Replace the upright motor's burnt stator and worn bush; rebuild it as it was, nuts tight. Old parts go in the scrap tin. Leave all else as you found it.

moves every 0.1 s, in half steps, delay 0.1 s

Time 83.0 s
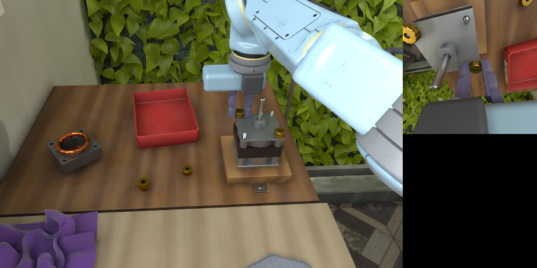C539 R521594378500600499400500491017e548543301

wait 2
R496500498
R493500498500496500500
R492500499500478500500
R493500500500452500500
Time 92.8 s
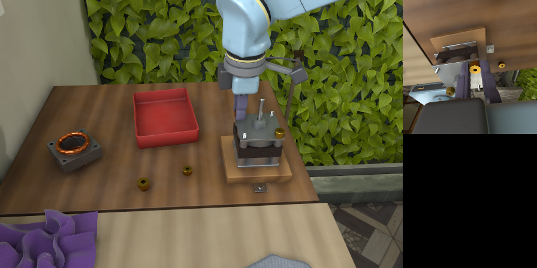C539 R519594375500600500479500598015e582510335

R508500501497390500500
R508500504499390498500
R506500505500390500500
R504500505498394501500
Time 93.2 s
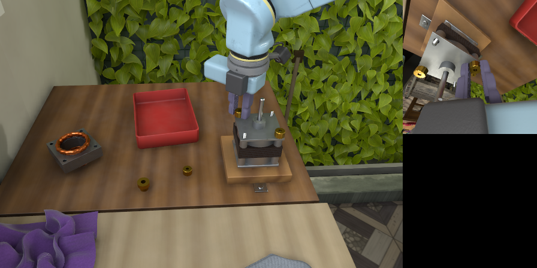C539 R520593376500600500414500551015e586509341

R502500506497394500500
R502500506499402498500
R501500504500416500500
R500500503498444501500
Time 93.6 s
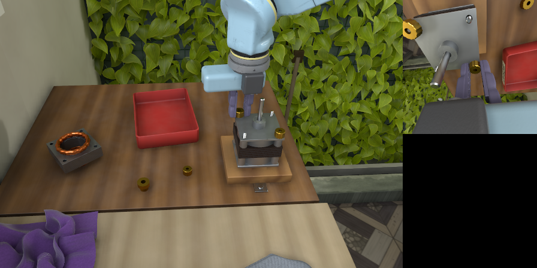C539 R521593378500600500403500477015e589510346

R500500500498476501500
R500500500500494500500
hold
hold
R503500500500500500510
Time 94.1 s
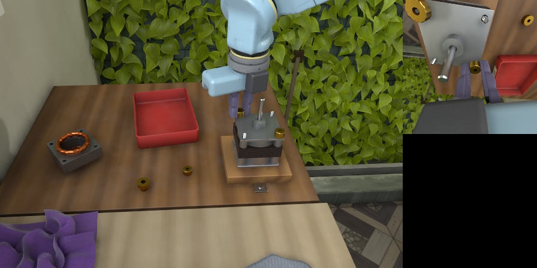C539 R521593378500600500408500460015e590510348

R504500499500504500500
R506500498500530500500
R505500496500558500500
R505500494500582500500
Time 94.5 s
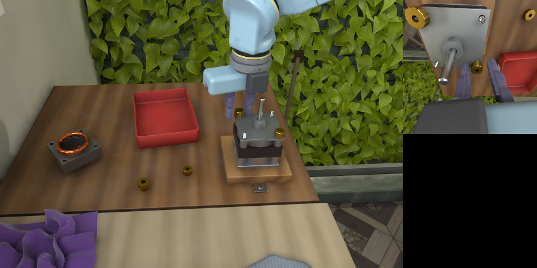C539 R521593378500600500403500475025e590509348

R503500490500598500500
R497500490500606500500
R494500489499608498500
R493500490499606498500
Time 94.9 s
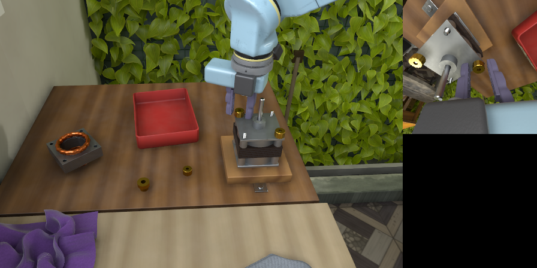C539 R521593376500600500411500546025e588508343

R491500492502606499500
R491500494502610499500
R489500496500610500500
R489500498500610500500
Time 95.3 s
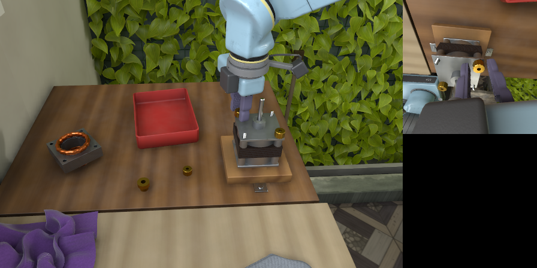C539 R520593374500600500473500596025e584509337

R488500501502612499500
R488500504502614499500e470512470
R489500506500614500500e470514470
R490500507500616500500
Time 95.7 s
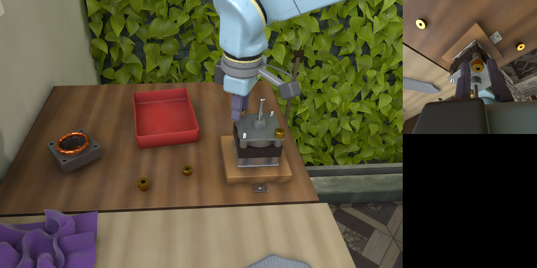C539 R517593375500600500554500584025e579511331

R493500510500616500500
R496502511500618500500
R497502512500618500500
R500500513500618500500
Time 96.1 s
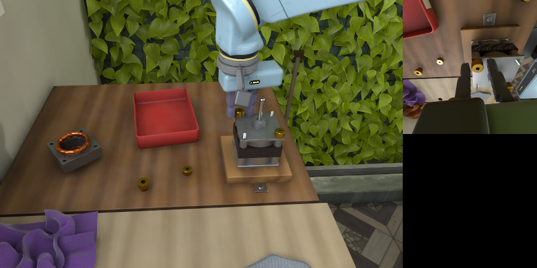C539 R516594377500600500599500511025e573514326

R504500512500616500500
R507500512500618500500
R507500510500618500500
R510500507500618500500
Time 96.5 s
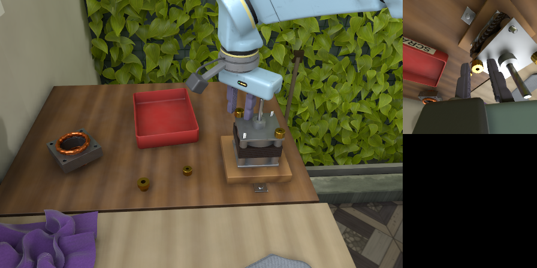C539 R517593379500600500572500430025e568518320

R511502504500618500500
R512502503500616500500e466532465
R512500499500616500500e467536462
R512500496500616500500e468540464
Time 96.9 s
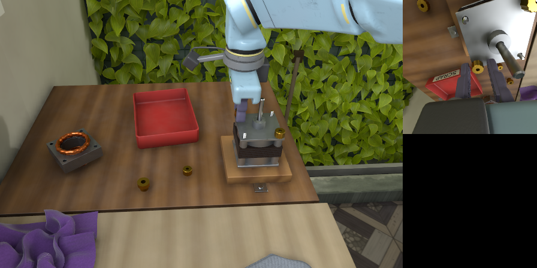C539 R519594380500600500491500400025e561524314

R511500494500616500500
R508500494500612500500
R504500492500594500500
R500502493500568500474
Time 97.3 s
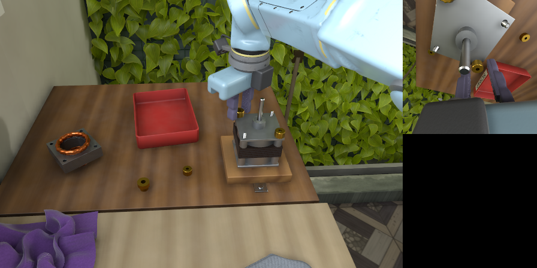C539 R521593379500600500419500441025e554533306

R498502494500534500500
R498500497500502500500
R498500501500466500500
R498500504500434500500
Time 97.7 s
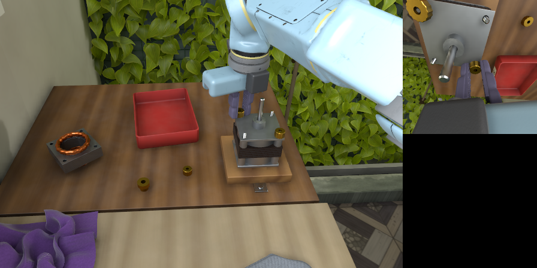C539 R521594378500600500410500456015e552537303

R495500504500406500500
R494500505500388500500
R492500503500382500500
R491500502500384500500
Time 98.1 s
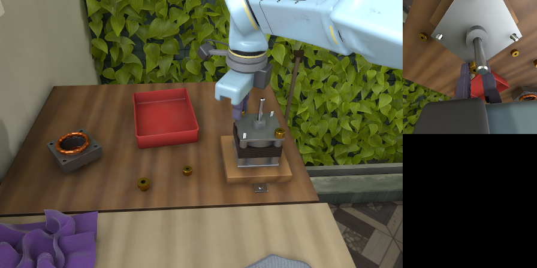C539 R520594379500600500462500407015e557529308

R492500499500384500500
R490500497497382500500
R491500494497382500500
R492500493498382501500
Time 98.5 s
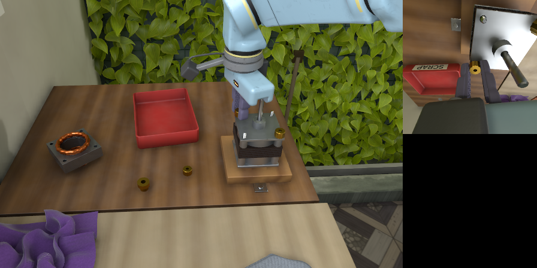C539 R518594379500600500548500412015e565521316

R494500492498382501500
R496500491500382500500
R497500490500382500500
R499500488499384498500
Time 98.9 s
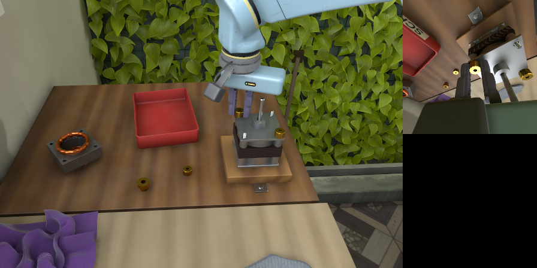C539 R517594378500600500598500482015e571516323

R502500489499382498500
R504500489497382500500
R506500491497384500500e520486520
R507500492500384500500e522488519
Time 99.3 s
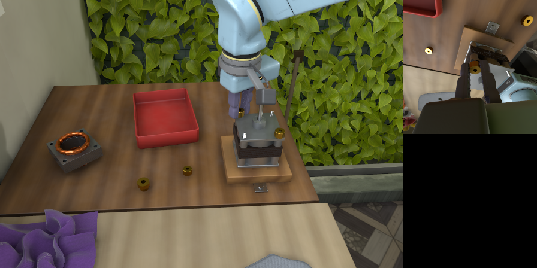C539 R517593376500600500576500564015e576512329

R508500494500384500500e524488522
R509498496499388498500
R510498497499388498500
R509498498498388501500
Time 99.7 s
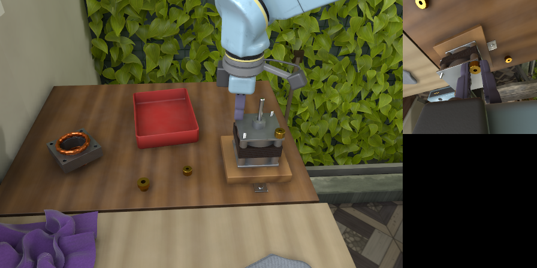C539 R518593375500600500501500600015e581510334

R508500501498388501500
R510500503499388498500
R508500504500392500500
R506500505498392501500
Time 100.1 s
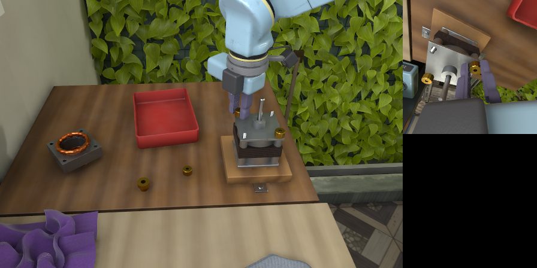C539 R520593376500600500426500567015e585509340

R505500506499392498500
R503500508499394498500
R502500506498404501500
R499500506498418501500
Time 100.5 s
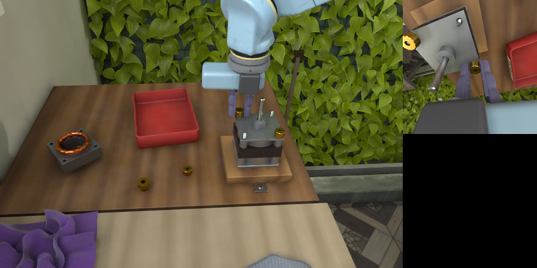C539 R521593377500600500400500494015e588509345

R500500503499442498500
R501500502500474500500
hold
hold
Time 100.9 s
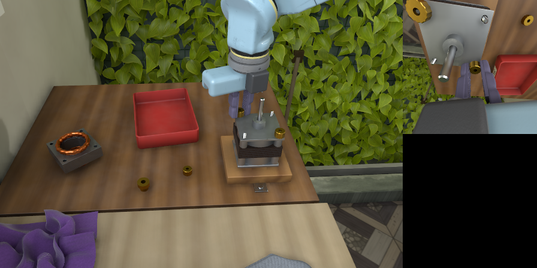C539 R521593378500600500408500460015e590510349

R503500500499500498510
R503500500499506498500
R506498498500530500500
R506500495500558500500
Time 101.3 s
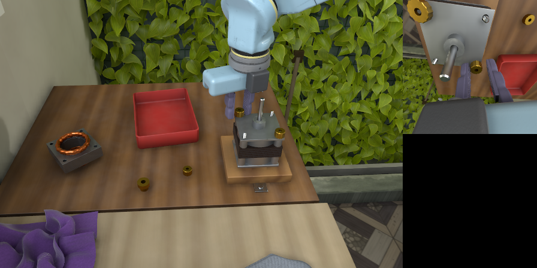C539 R521593378500600500407500464025e590510349

R505500494500582500500
R501500492500600500500
R499500488502606499500
R496500488502606499500
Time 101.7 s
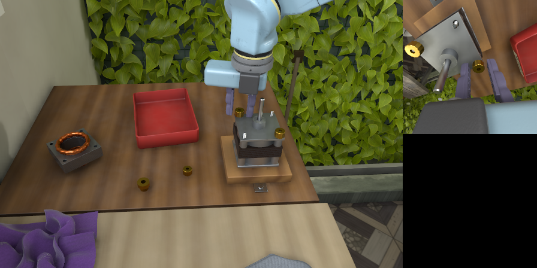C539 R522593376500600499404500527025e589508344

R493500490500608500500
R491500492500608500500
R489500496500608500500
R489500496502610499500
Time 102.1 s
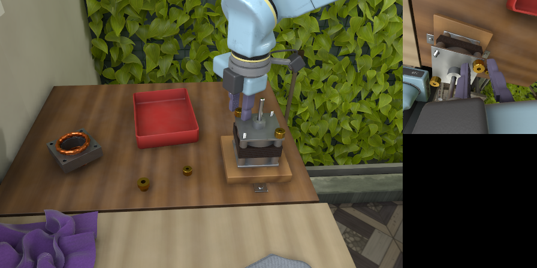C539 R520593374500600499454500589025e586508339

R489500498502610499500
R487502500500612500500
R488500504500612500500e471514472
R489500506500614500500
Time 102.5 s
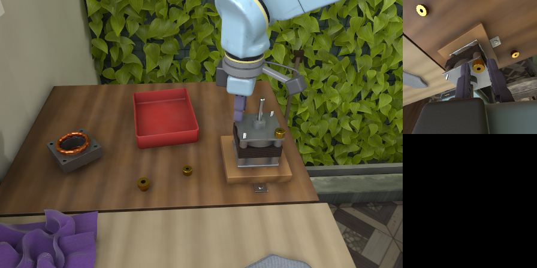C539 R518593374500600500535500594025e581510333

R490500507500616500500
R494500512500618500500
R496500511499616498500
R497502512499616498500
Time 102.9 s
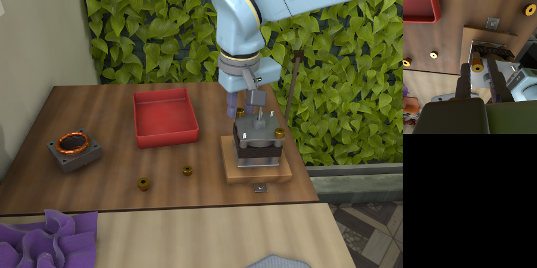C539 R516593376500600500594500533025e575513327

R500500513500618500500
R504500512500618500500
R506500511500618500500
R507502510502616499500
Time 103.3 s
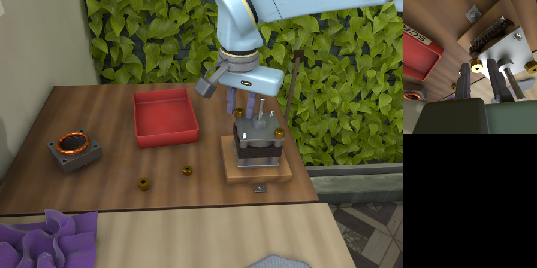C539 R516593379500600500585500448025e569517322

R510502507502616499500
R512500506500618500500e469528466
R512500503500618500500
R512500499500618500500
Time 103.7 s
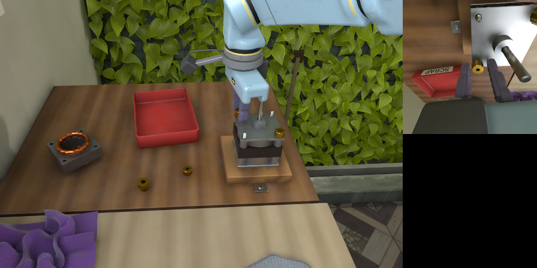C539 R518593380500600500514500401025e563522316

R512500496500618500500
R511502494500616500500
R510502493500612500500
R504500492500594500500
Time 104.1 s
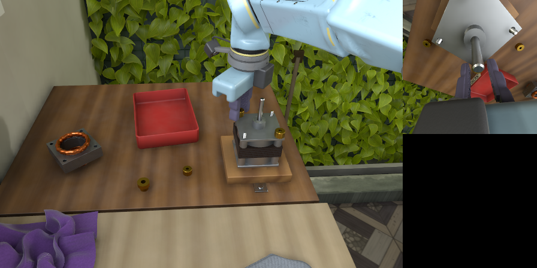C539 R521593379500600499432500426025e557530308

R500500493502568499474
R496500495502534499500
R498500497500504500500
R498500501500474500500
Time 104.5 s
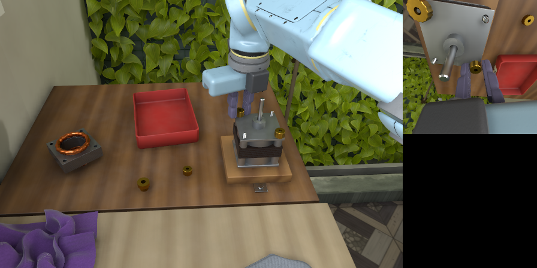C539 R521593378500600500408500460016e552537303

R497500502500446500500
R496500505500414500500
R495500504498392501500
R492500503498384501500
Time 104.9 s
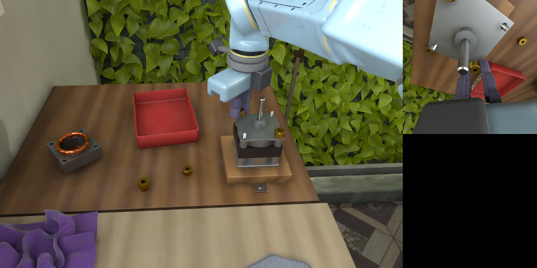C539 R520593379500600500438500422015e555532306

R491500502499384498500
R492500499500382500500
R492500499498382501500
R492500496497382500500
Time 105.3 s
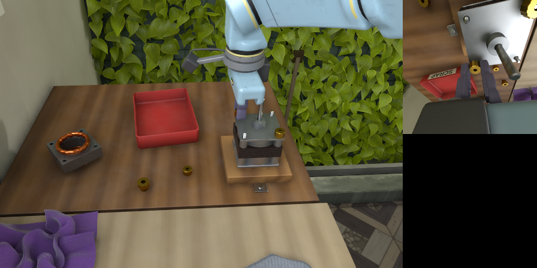C539 R518593379500600500522500402015e563522314

R492500493499384498500
R494500492500382500500e525480526
R496500491498382501500e524482525
R497500490499382498500
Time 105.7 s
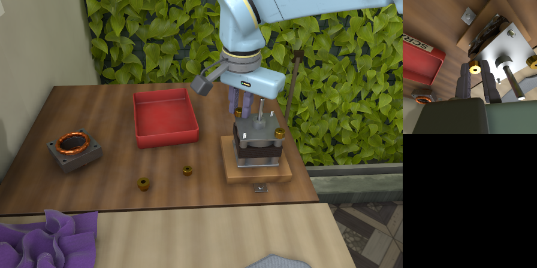C539 R517593378500600500589500455015e569517321

R500500490499384498500
R502500489498384501500
R504500489498382501500
R506500491499382498500
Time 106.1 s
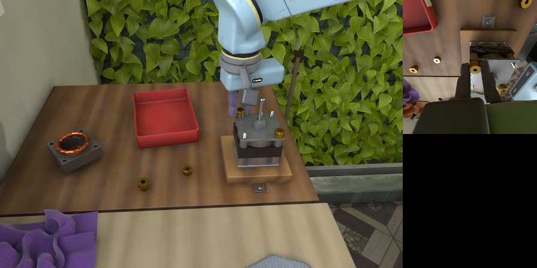C539 R517593377500600500591500541015e575513327

R507500492499384498500
R508500494500386500500
R509500496498388501500
R509500498499390498500
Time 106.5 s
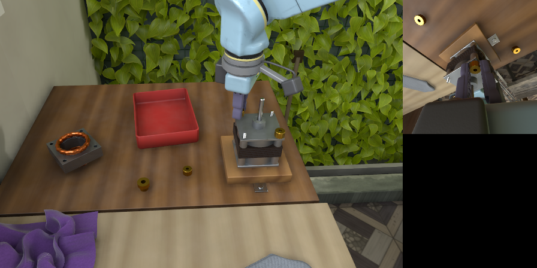C539 R518593375500600500527500596015e580511333

R510500500500388500500
R508500501500388500500
R510500503500388500500
R508502504499390498500
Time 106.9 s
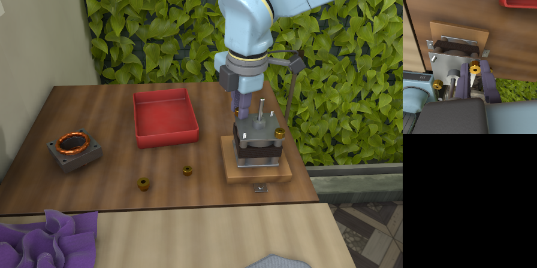C539 R520593376500600500447500585015e584509338

R506500505497392500500
R505500506497394500500
R503500508498394501500
R500498507500394500500
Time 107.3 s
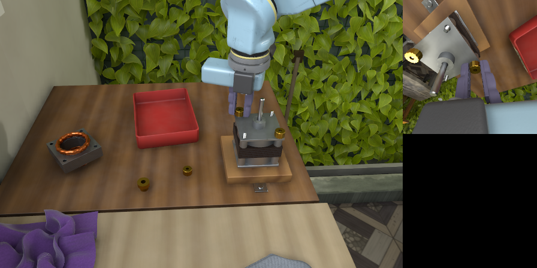C539 R521593377500600500402500519015e588509344

R500498507500394500500
R498498507500402500500
R499498506500422500500
R500498503500448500500
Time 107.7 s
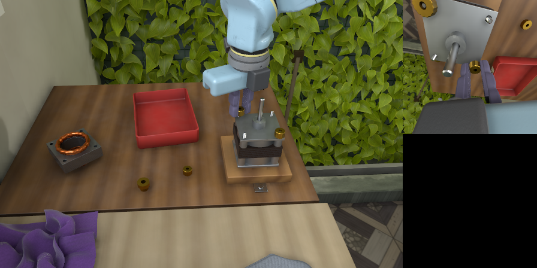C539 R520592378500600500415500447015e590510349

R498500501498476501500
hold
R500500500500500500500
hold
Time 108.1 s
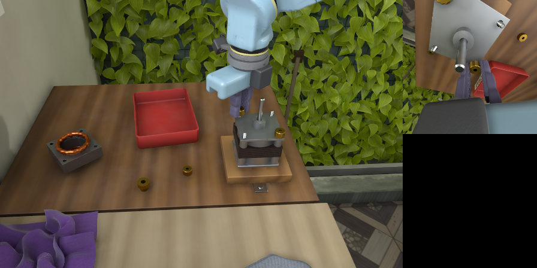C539 R520592379500600500425500434015e591510351

R500496500500506500500
R502488499500520500500
R500478500500530500500
R497472502500532500500
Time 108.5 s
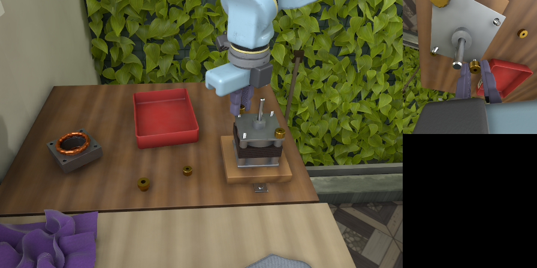C539 R521591378500600500419500441015e591510350

R493476508500540500500
R489494516500564500500
R484514522500590500500
R480530527502604499500
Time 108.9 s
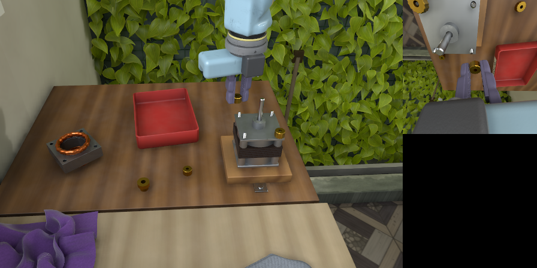C539 R519588381500600500402500478015e590510349

R480538527502608499500
R480544527500610500500
R480546527500612500500
R480548527500612500500
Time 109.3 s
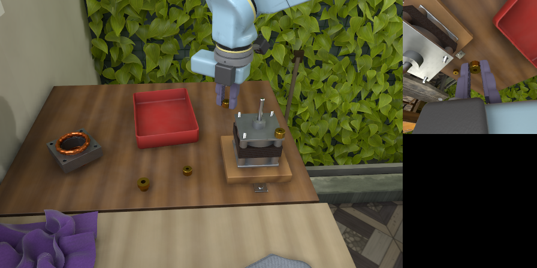C539 R514596387500600499417500556015e582515349

R482550526500604500500
R485550524502590499500
R488552517502572499500
R491550512500550500500
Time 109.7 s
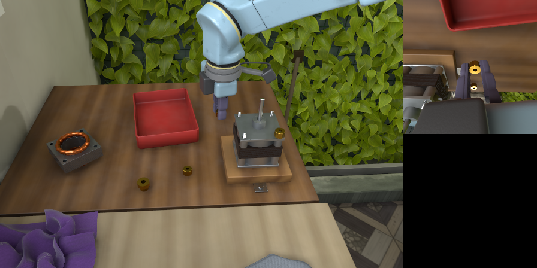C539 R511607392501600500476501597015e573523349

R496542508500526500500
R497534502501510502500
R499524498
R500510500500500500500
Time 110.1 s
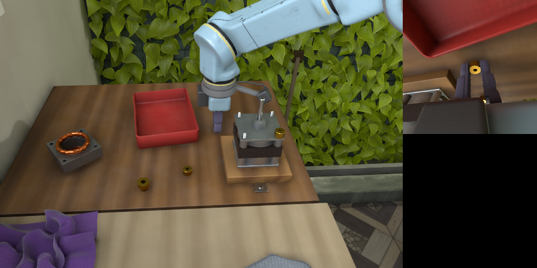C539 R510616393500600500494500600015e568527350

hold
hold
R502500499500500500510
R500500497
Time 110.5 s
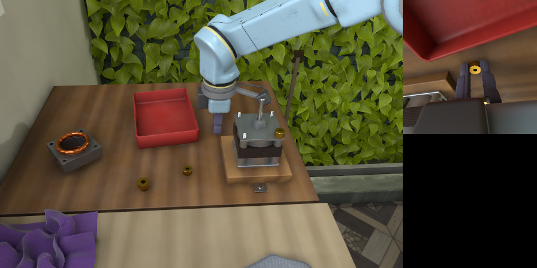C539 R510616393500600500494500600015e568528350

R501498494
R501494494
R502478496
R504458499500506500500
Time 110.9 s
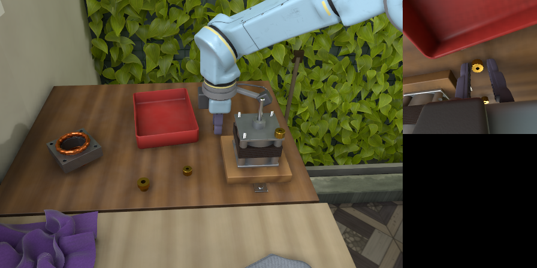C539 R510615392500600499494501600025e568527349

R518442504500532500500
R534436509500560500500
R548442511500588500500
R556456511499604498500
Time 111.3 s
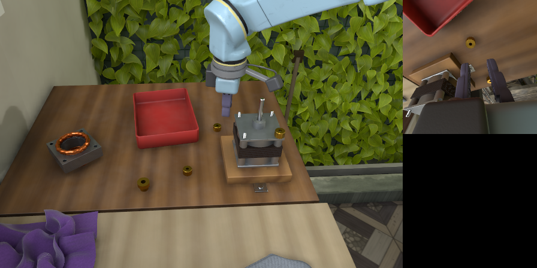C539 R515603394500600500526500597025e572521346

R558468507499612498500
R555474504502614499500
R550478500502616499500
R546480498499614498500
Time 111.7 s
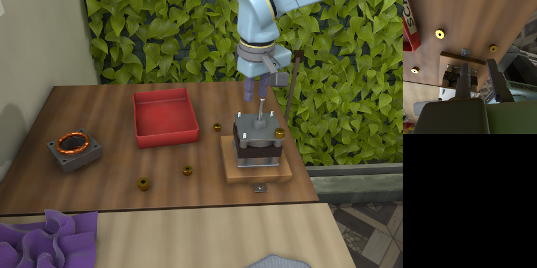C539 R527596395500600500589500545025e577515339

R542482493499614498500
R539484488500614500500
R532486483500614500500
R527486480499616498500e488500451
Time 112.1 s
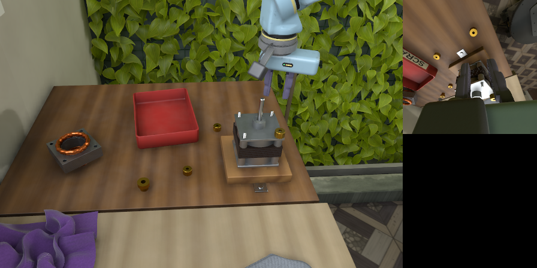C539 R536592393500600500592500461025e578512331

R520486473499614498500e482504446
R516486468500614500500
R512486463500614500500
R509486458500614500500
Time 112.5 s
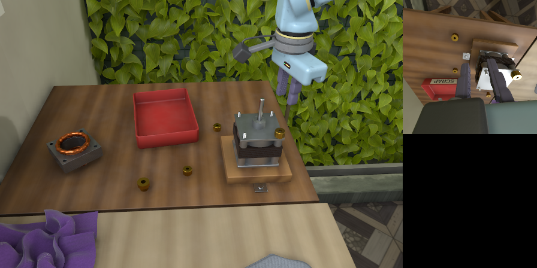C539 R541589387500600500530500405025e575512319

R504488455500614497500
R500490450499616498500
R495492446500616500500
R492494446500614500500
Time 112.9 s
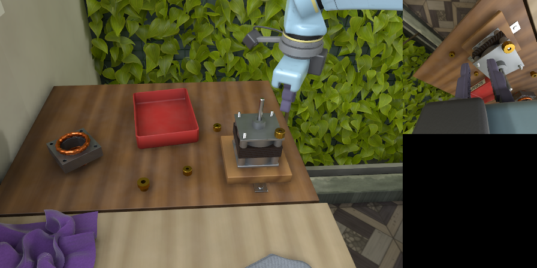C539 R541586377500600499447500415025e570516305

R489500446500604500500
R488510451500590500500
R491520462502568499500
R494532475502542499500
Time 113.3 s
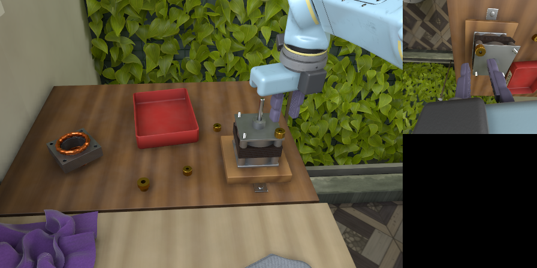C539 R539587366500600500404500473025e562528289

R496534488500520500500
R498530497
R496518501
R493506498500500500474
